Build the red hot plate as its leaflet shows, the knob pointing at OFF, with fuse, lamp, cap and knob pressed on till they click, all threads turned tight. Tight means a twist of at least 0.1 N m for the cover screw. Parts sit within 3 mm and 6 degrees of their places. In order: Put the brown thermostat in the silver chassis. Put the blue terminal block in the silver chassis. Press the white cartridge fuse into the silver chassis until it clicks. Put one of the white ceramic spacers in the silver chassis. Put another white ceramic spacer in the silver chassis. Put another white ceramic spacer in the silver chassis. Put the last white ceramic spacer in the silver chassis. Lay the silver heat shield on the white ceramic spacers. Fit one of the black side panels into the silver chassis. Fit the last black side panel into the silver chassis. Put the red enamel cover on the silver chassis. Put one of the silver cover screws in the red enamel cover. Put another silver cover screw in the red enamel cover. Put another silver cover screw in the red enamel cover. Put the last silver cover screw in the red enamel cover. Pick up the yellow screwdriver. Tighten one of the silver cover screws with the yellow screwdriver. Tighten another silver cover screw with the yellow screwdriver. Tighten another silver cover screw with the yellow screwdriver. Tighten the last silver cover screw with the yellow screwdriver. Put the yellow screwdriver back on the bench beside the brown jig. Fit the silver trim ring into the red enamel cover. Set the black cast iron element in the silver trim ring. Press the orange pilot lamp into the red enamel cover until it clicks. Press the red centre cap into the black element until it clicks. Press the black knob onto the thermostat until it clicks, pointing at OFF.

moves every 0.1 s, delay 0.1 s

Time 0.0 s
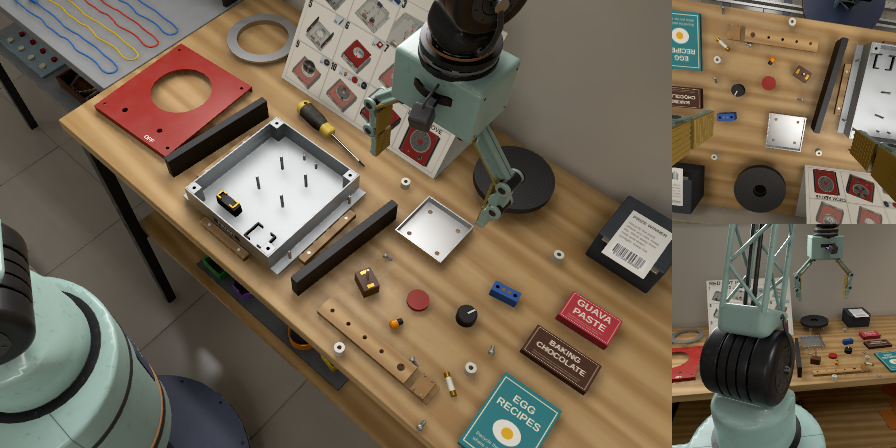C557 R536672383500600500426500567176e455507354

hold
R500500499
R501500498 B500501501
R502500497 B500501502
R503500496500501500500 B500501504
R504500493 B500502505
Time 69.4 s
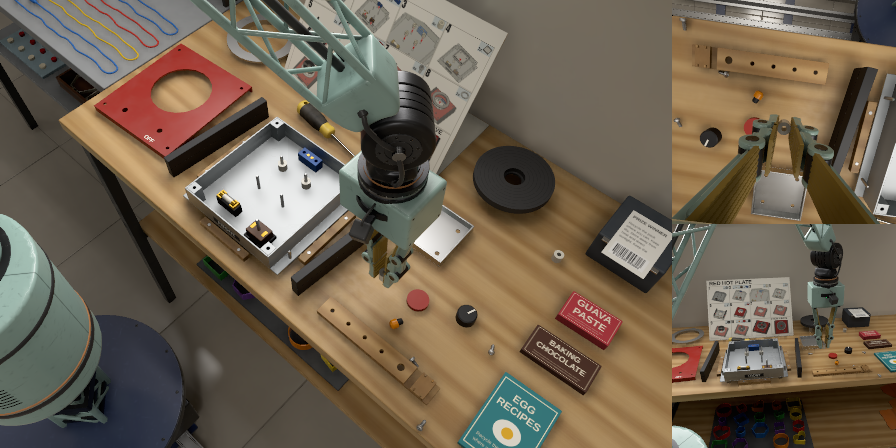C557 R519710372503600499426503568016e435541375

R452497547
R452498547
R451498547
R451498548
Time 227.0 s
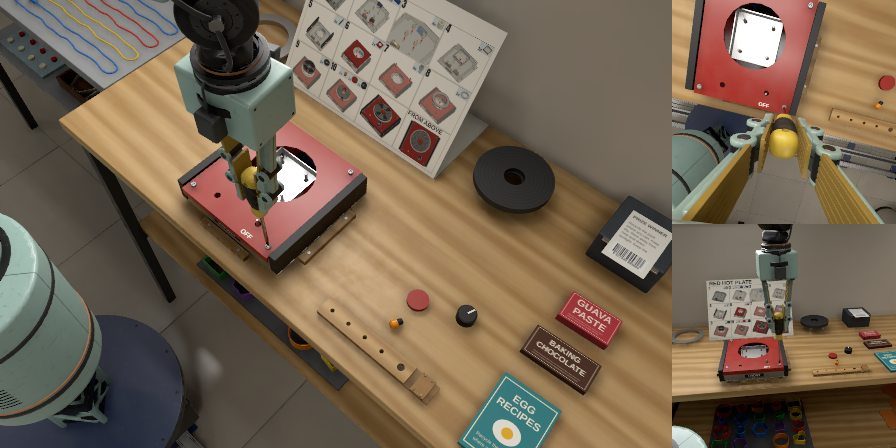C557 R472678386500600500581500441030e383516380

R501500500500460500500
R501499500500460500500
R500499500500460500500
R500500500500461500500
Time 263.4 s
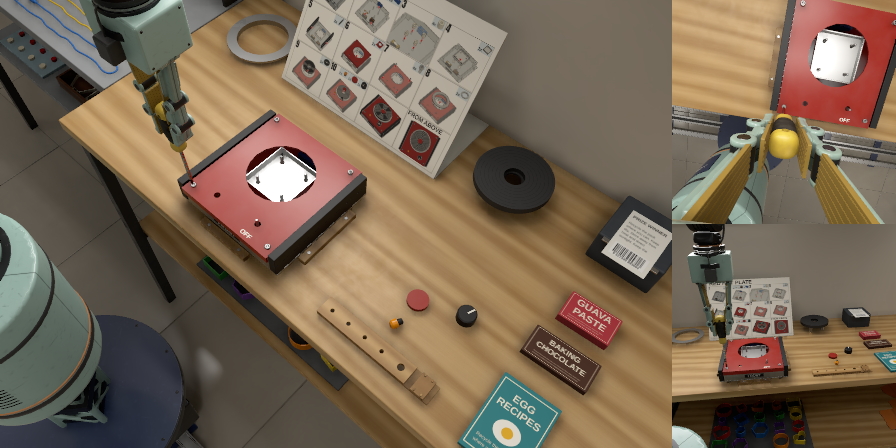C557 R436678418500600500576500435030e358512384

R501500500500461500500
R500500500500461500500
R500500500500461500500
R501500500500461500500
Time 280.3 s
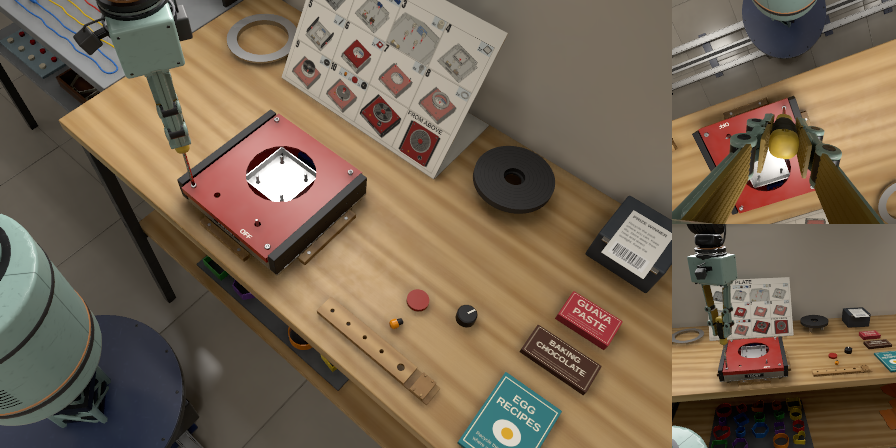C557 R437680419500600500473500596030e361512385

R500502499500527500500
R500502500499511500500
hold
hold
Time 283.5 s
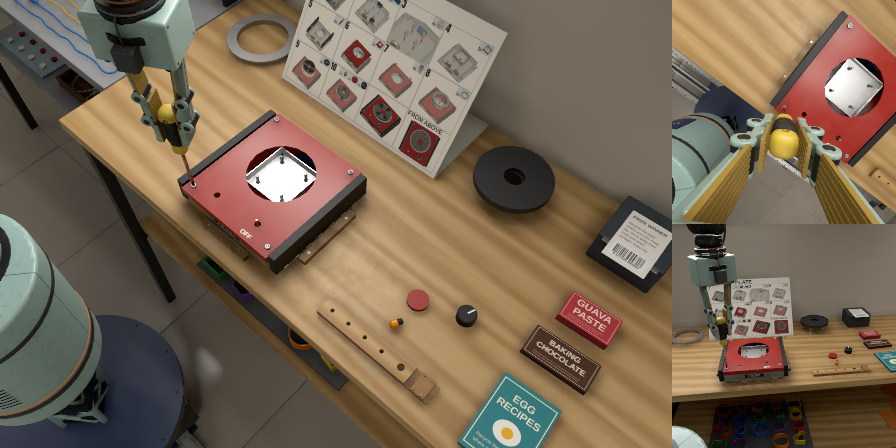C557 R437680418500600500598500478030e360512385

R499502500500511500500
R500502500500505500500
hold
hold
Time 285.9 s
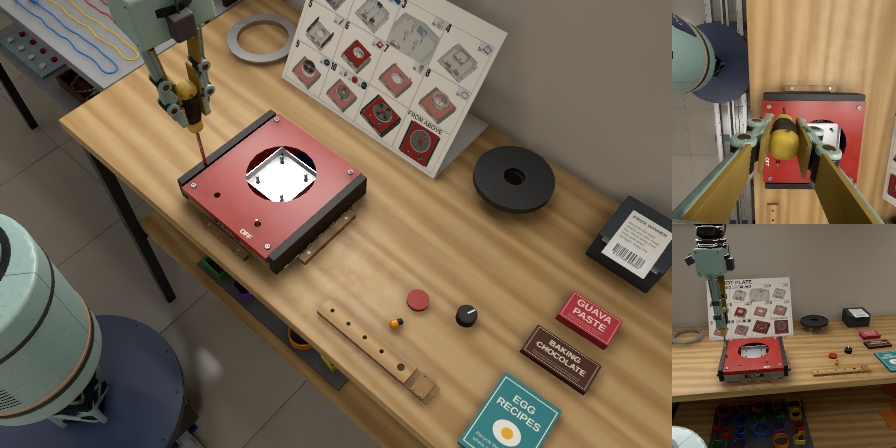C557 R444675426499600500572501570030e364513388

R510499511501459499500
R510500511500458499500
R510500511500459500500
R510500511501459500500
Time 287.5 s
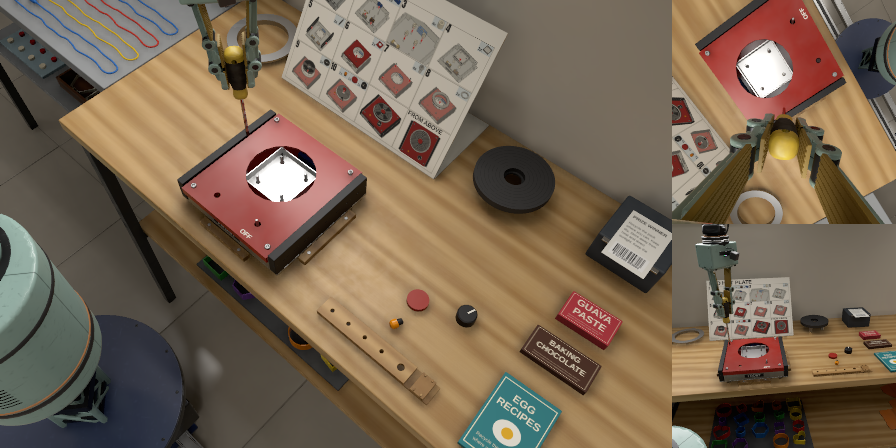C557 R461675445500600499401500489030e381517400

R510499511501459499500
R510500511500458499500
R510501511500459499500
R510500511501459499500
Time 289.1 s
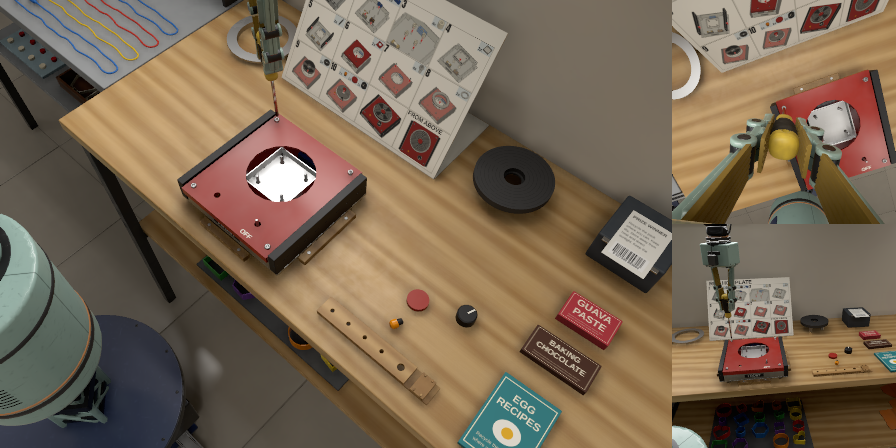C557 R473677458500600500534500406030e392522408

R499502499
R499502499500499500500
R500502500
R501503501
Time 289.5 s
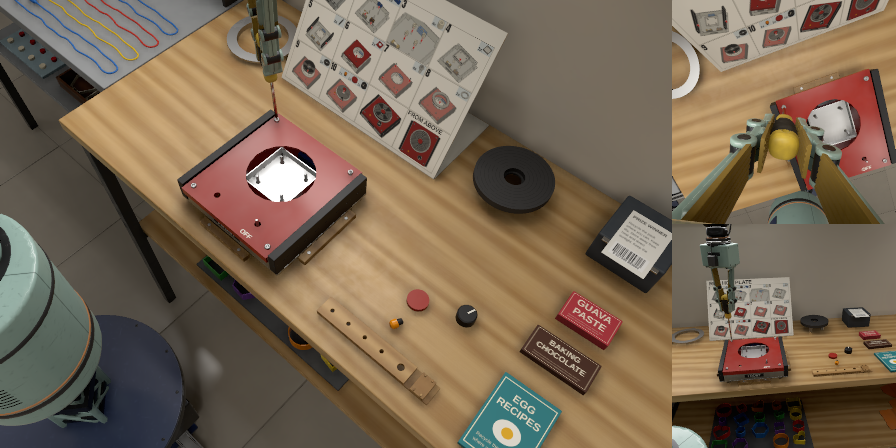C557 R473677458500600500534500406030e392522408

R500503500500501500500
R500502500500504500500
R500502500500510500500
R500502500500522500500
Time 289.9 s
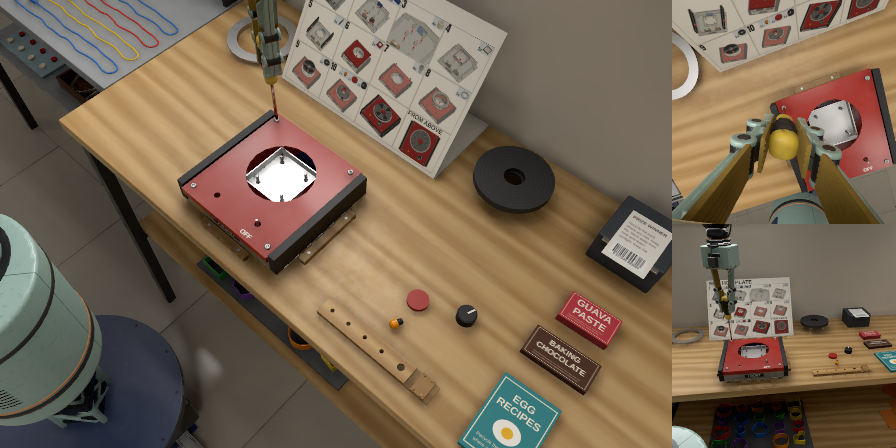C557 R473679458500600500532500405030e393522409

R500501500500534500500
R500501500500539500500
R500501500500540500500
R500501500500540500500
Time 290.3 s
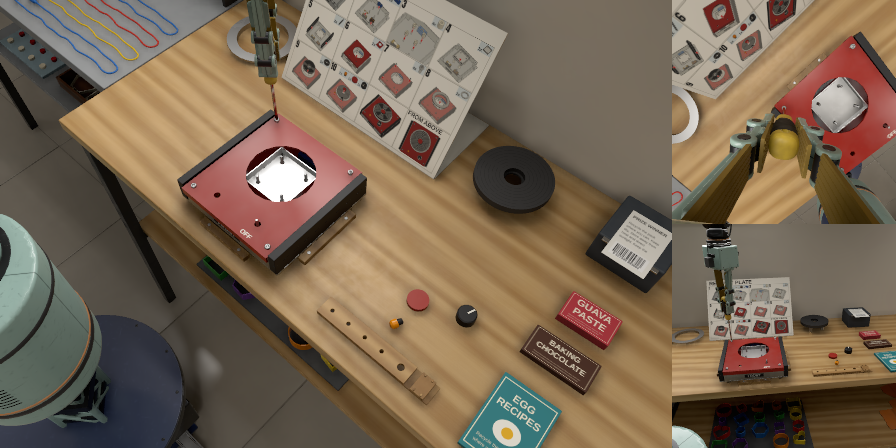C557 R473679458500600500487500401030e393523409

R500501500500540500500
R501501500499540500500
R500501500499539500500
R500500500500539500500
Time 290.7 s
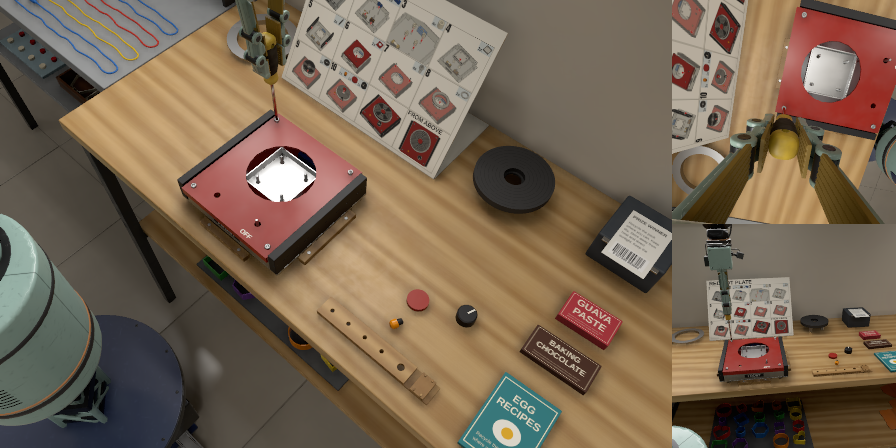C557 R473679458500600500432500427030e393523409

R500500500500540500500
R500500500500540500500
R500500500499539501500
R500500500500539500500
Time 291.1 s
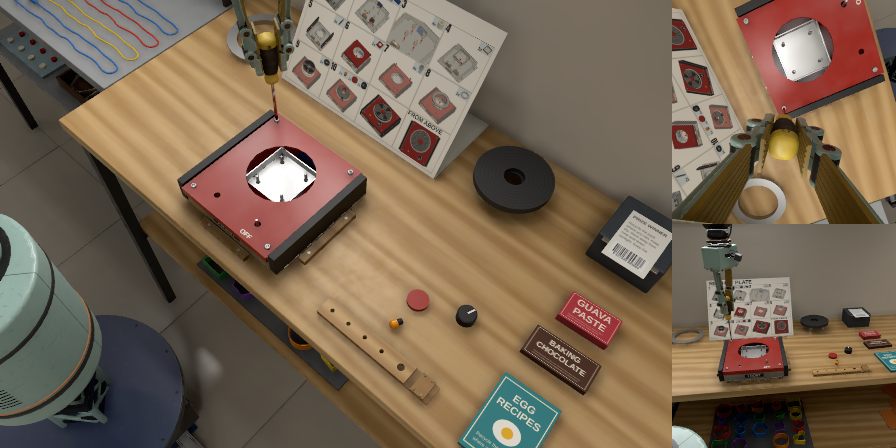C557 R473679458500600500404500472030e393523409

R500500500500540500500
R500500500500540500500
R501500500500539501500
R501500499500539501500
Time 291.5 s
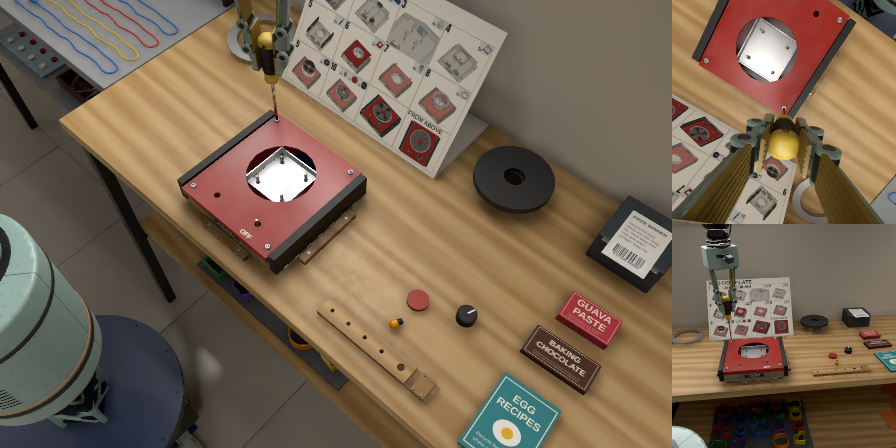C557 R473679458501600500405501532030e393523409

R500500499500540500500
R499500500499540500500
R500500500499539500500
R500500500499539501500
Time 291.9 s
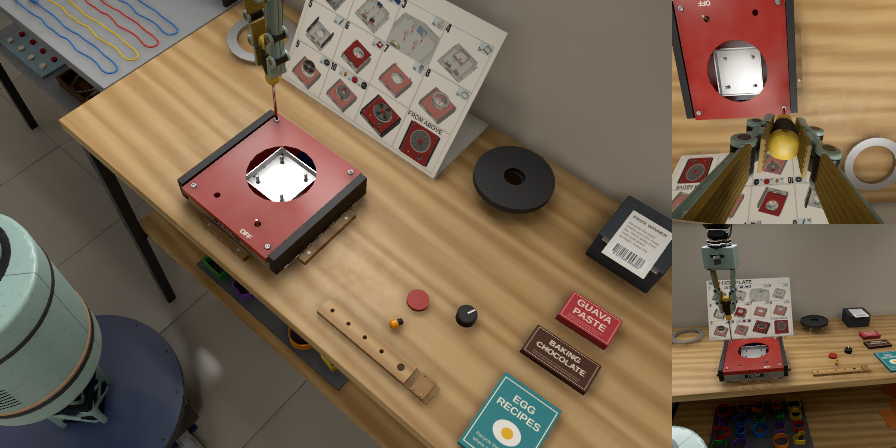C557 R473679458501600500448500585030e393523409

R500500499500540501500
R500500499500540501500
R500500499500539500500
R499500500499539500500
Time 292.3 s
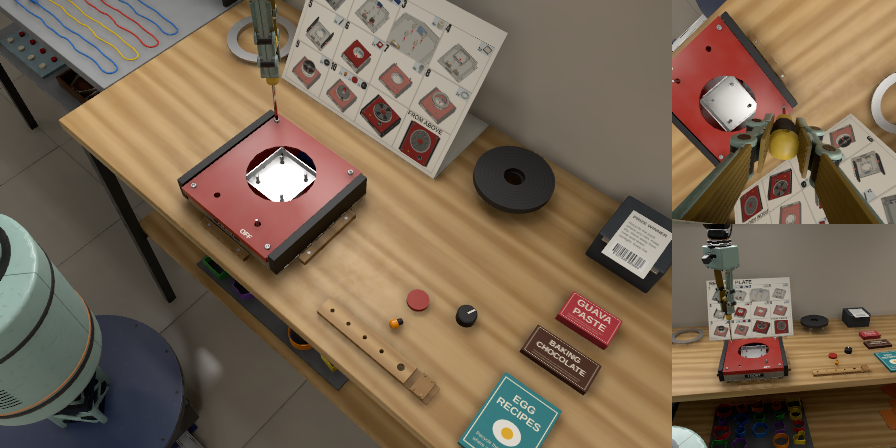C557 R473679458500600500506500600030e393523409

R499500500499540500500
R500500500500540501500
R500500499500540501500
R500500499500540501500
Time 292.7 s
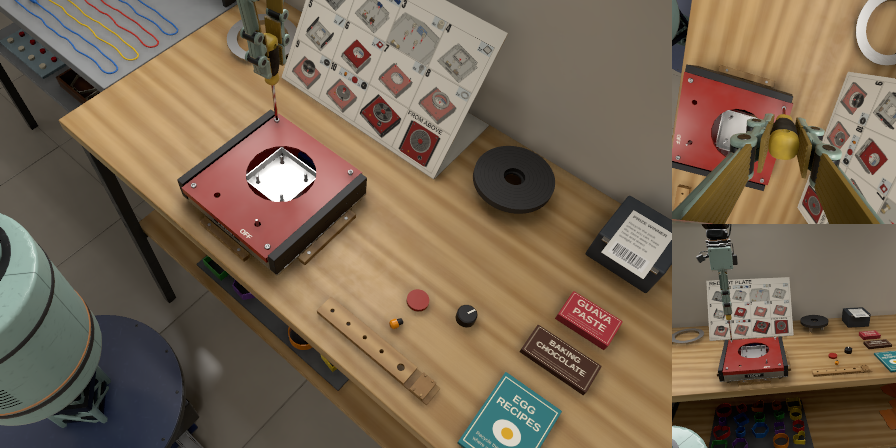C557 R473679458501600500562500578030e393523409

R499500500499540500500
R499500500499539500500
R500500500500539501500
R500500499500540501500
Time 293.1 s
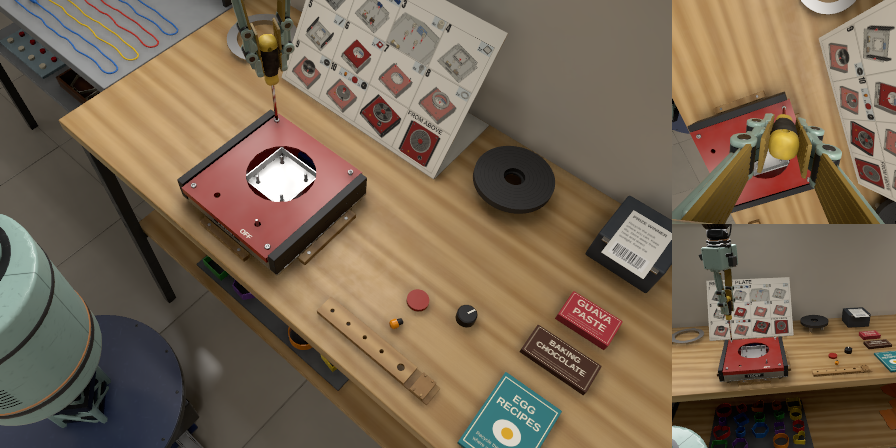C557 R473679458501600500596499528030e393523409

R500500500500540501500
R499500500499540500500
R499500500499540500500
R500500500500539500500
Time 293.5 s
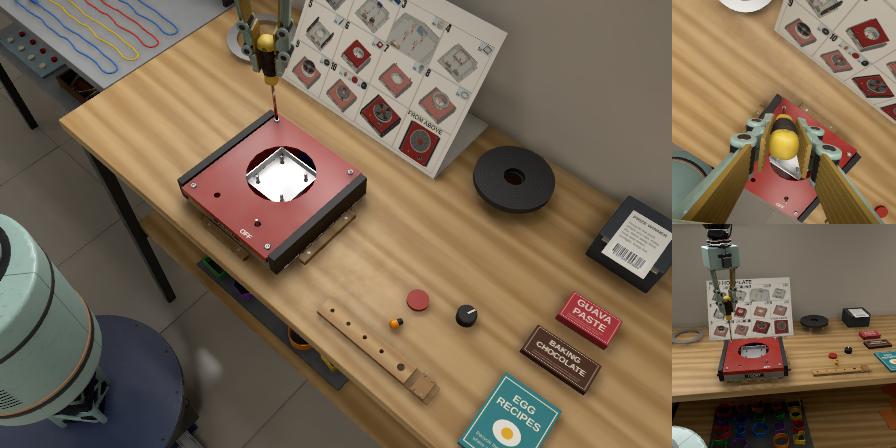C557 R473679458500600500597500474030e393523409

R500500500500534501500
R500500500500519501500
hold
hold
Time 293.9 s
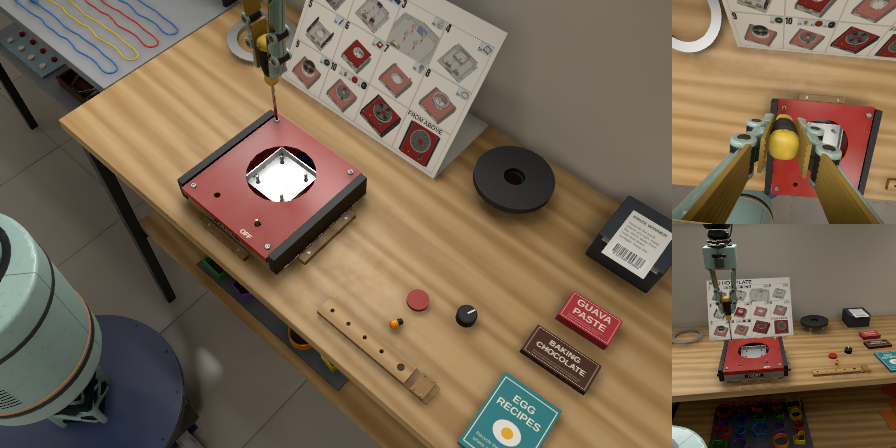C557 R473679458500600500569500428030e393523409

R500500500499500500500
hold
hold
R500501500
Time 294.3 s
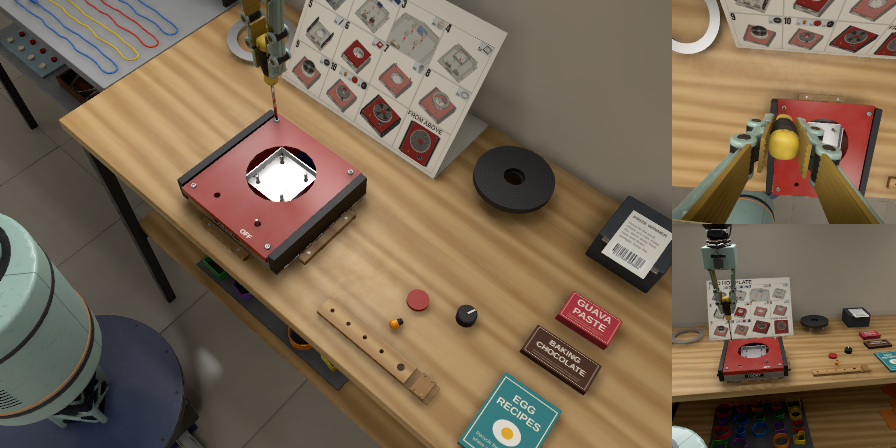C557 R473679458500600500569500427030e393523409

R500502500
hold
hold
R500498500
R500496500500497501500
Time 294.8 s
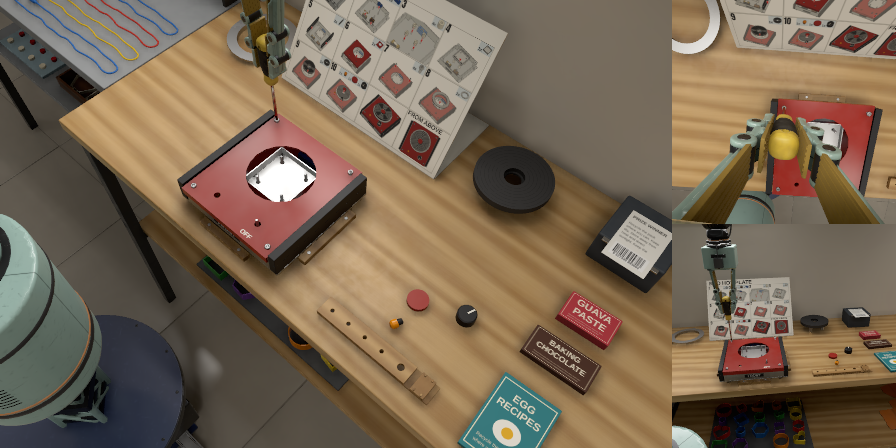C557 R473679458500600500569500427030e393523409

R500496500500483500500
R501498500500469500500
R500499500500462500500
R500500500500461500500
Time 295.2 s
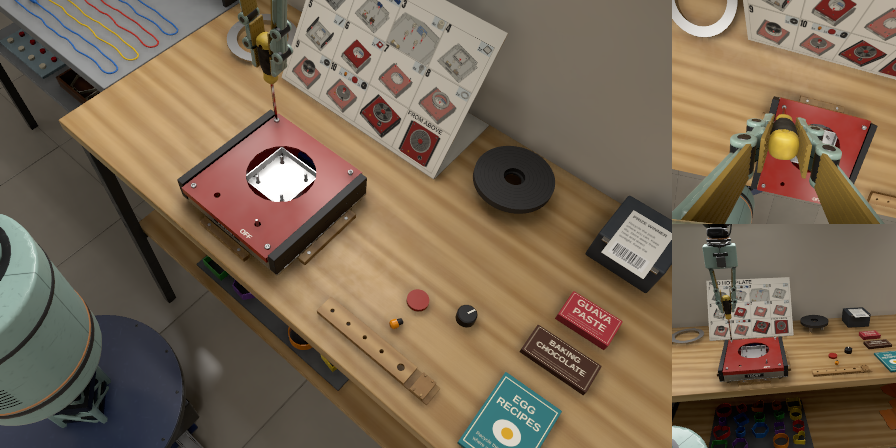C557 R473678458500600500585500447030e393523409

R500500500500462500500
R500500500500461500500
R500499500500461500500
R501499500500461500500
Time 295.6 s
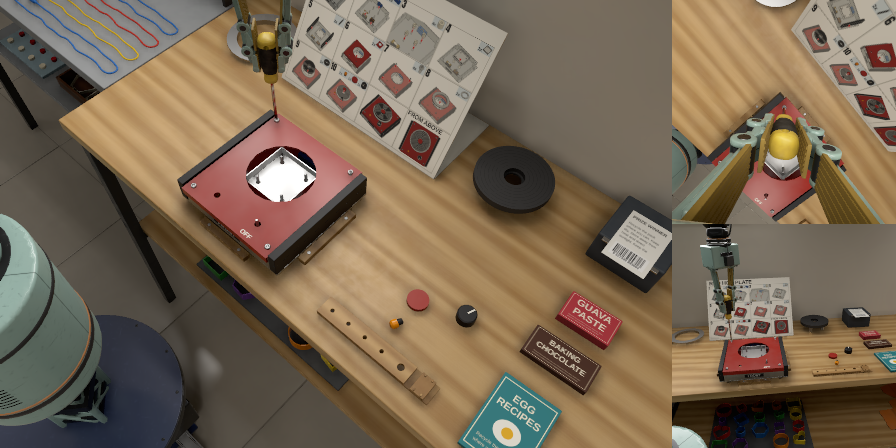C557 R473678458500600500600500497030e393522409

R501500500500461500500
R500500500500461500500
R500500500500461500500
R500499500500461500500
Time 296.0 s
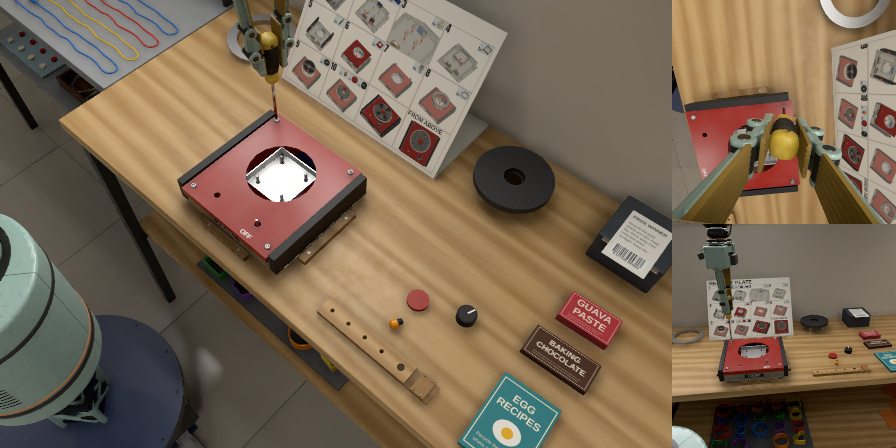C557 R473678458500600500580500561030e393522409

R500500500500461500500
R500500500500461500500
R500500500500461500500
R500500500500461500500
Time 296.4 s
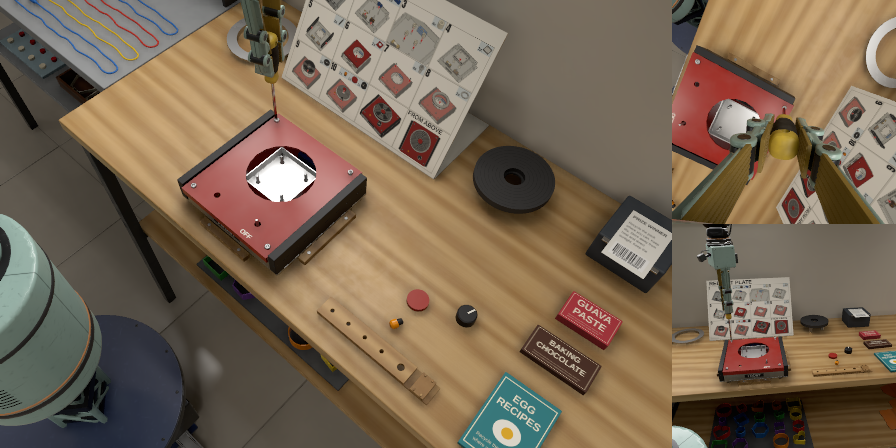C557 R473678458500600500531500595030e393522409

R500499500500461500500
R500499501500461500500
R500500501500461500500
R500500500500461500500
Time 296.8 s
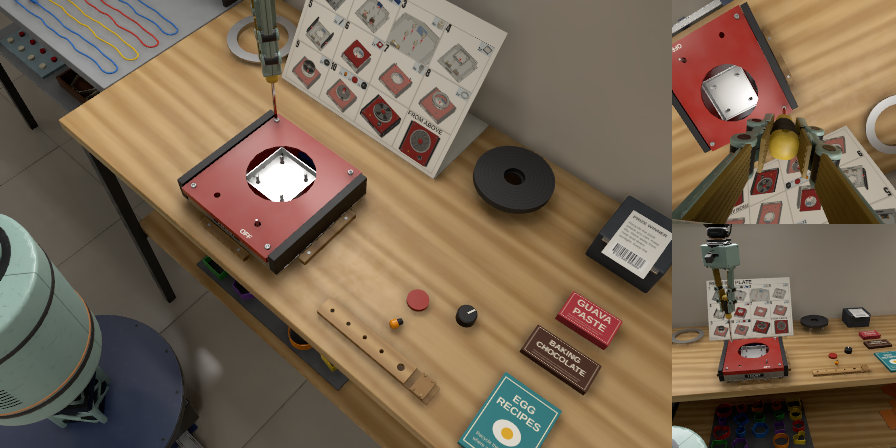C557 R473678458500600500479500598030e393522409

R500500500500460500500
R500500500500461500500
R500500500500461500500
R500500500500461500500
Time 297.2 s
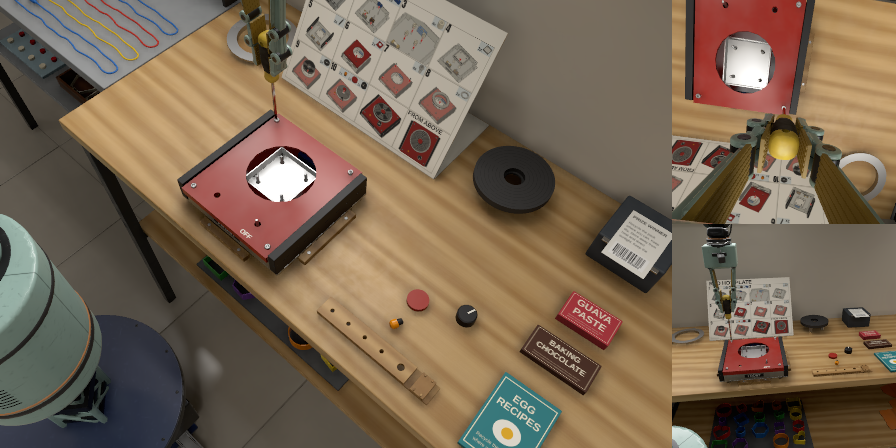C557 R473678458500600500422500562030e393522409

R500499500500461500500
R500500500500461500500
R499500500500460500500
R499500500500461500500
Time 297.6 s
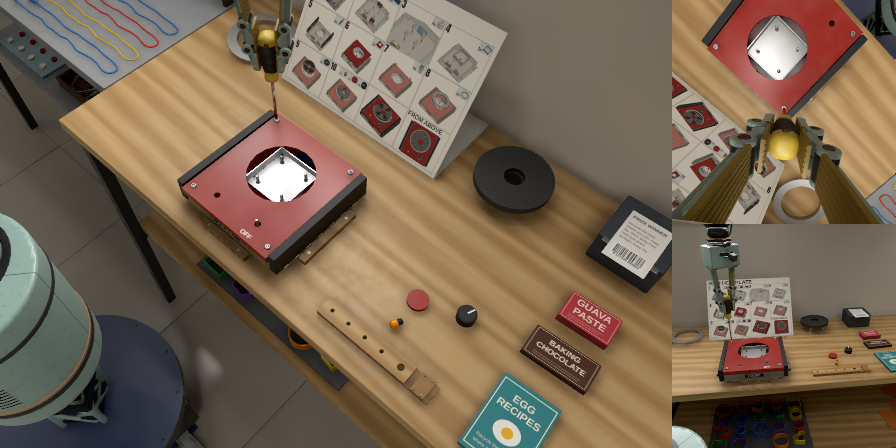C557 R473678458500600500400500506030e393523409

R500499500500461500500
R500499500500461500500
R500500500500461500500
R500501500500465500500
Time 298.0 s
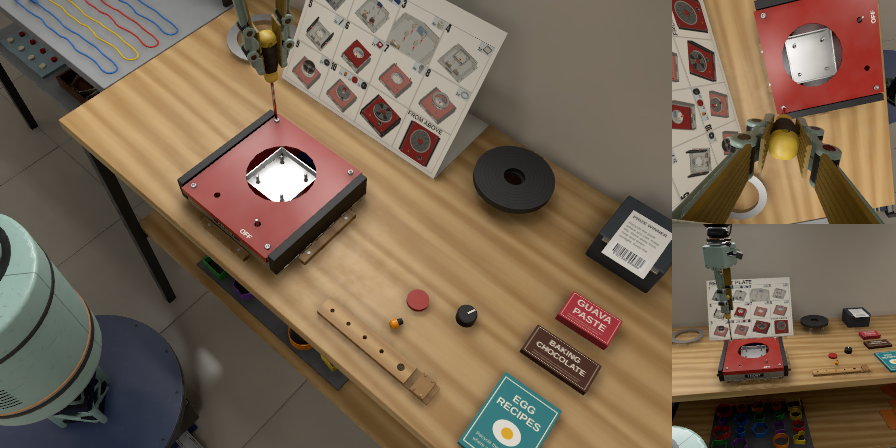C557 R473678458500600500415500448030e393523409

R500504500500479500500
R500506500500497500500
R500504500500518499500
R500502500500533500500
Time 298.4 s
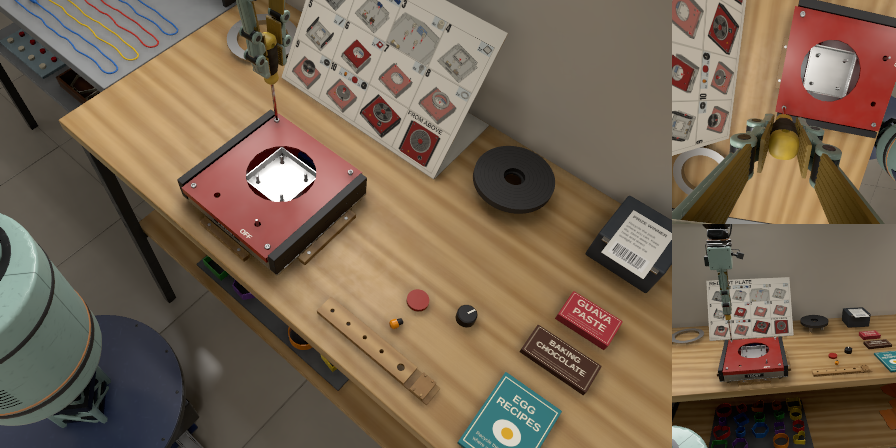C557 R473679458500600500436500423030e393523409

R500502500500539500500
R501502500500540500500
R500502500500540500500
R500502500500540500500
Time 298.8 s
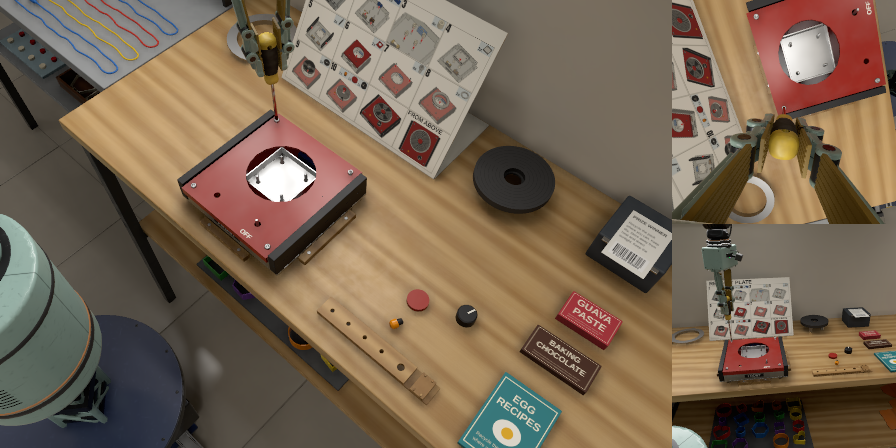C557 R473679458500600500408500461030e393523409

R500502500500541500500
R500502500500540500500
R501502500500540501500
R500502499500540500500
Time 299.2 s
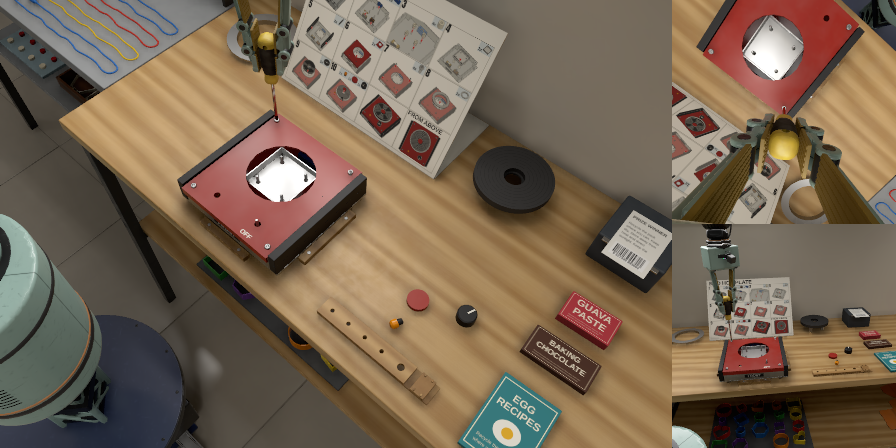C557 R473679458500600500404500529030e393523409

R500502499500540500500
R500502499500540500500
R500502500499541501500
R500502500499541501500
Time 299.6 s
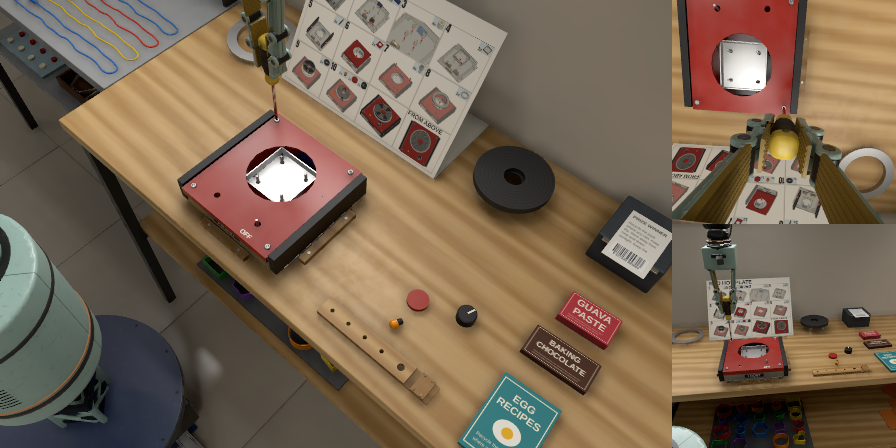C557 R473679458500600501437500578030e393523409

R499502500500540500500
R500502499500540500500
R500502499500540501500
R500502500500540501500
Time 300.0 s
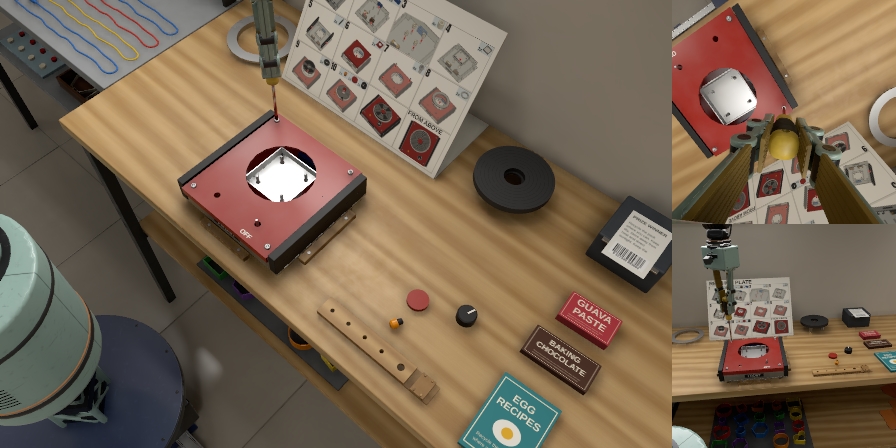C557 R473679458501600500493500600030e393523409

R499502500500540500500
R499502500500540500500
R500502500500541501500
R500502499500541501500
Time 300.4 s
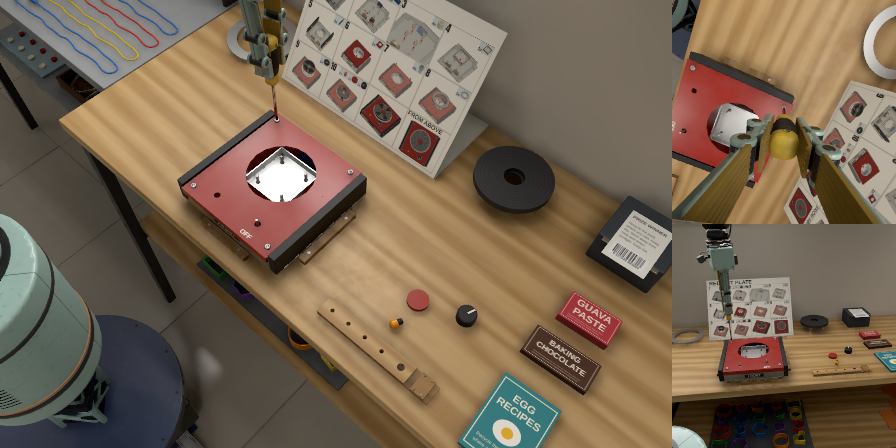C557 R473679458501600500545500589030e393523409

R500502499500540500500
R499502499500540500500
R500502500500540500500
R500502500500540500500
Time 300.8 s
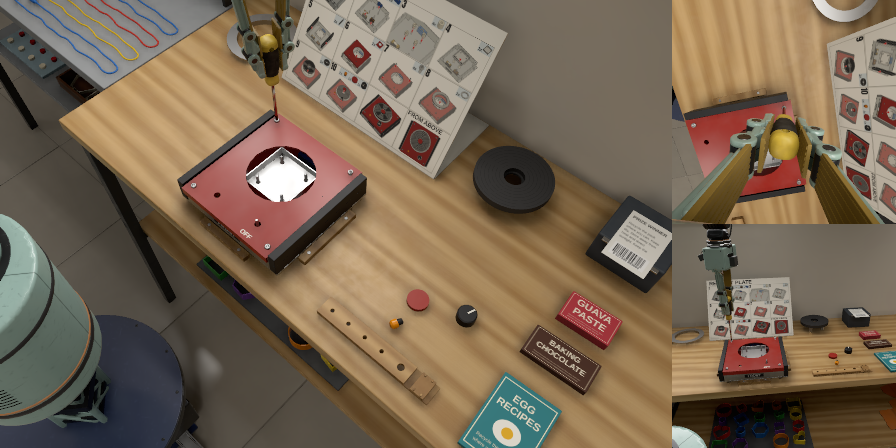C557 R473679458501600500588499547030e393523409

R499502500500540500500
R499502500500540500500
R500502500500540500500
R500502500500540501500
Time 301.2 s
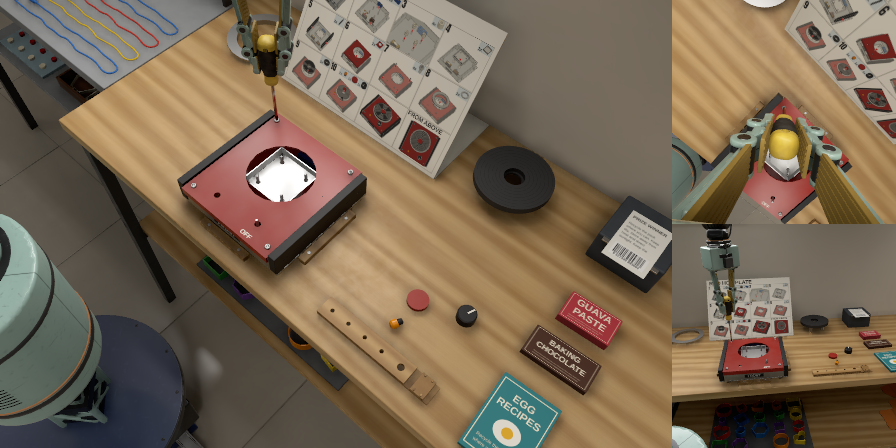C557 R473679458501600500598499481030e393523409

R500502500500540500500
R499502500500536500500
R500502500500520500500
R500502500500506500500
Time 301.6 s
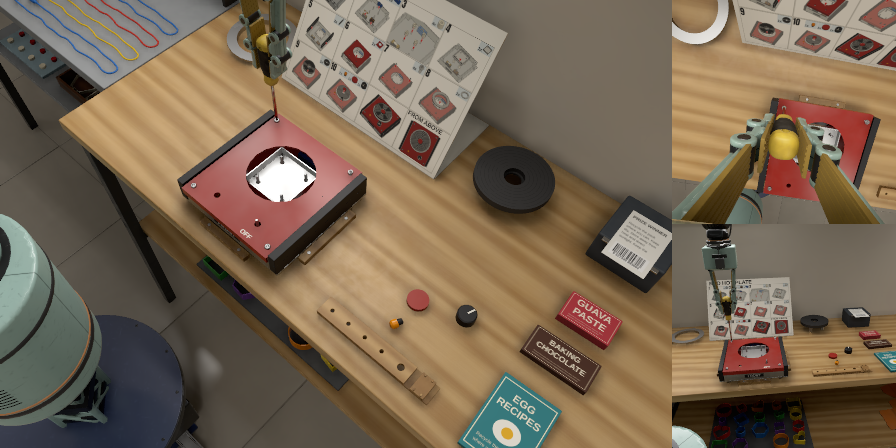C557 R473680458500600500572500430030e393523409

hold
hold
R500499500
R500496500500498500500
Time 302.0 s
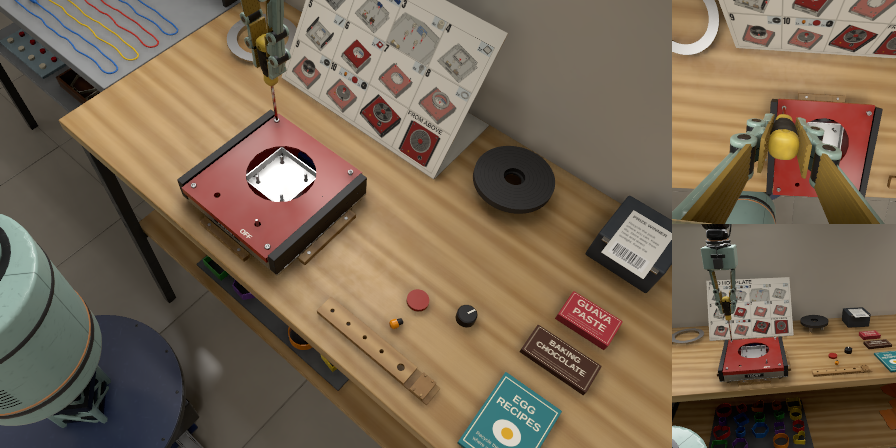C557 R473680458500600500568499427030e393523409

R500495499500484500500
R501497499500468500500
R501500500500461501500
R500500500500461501500
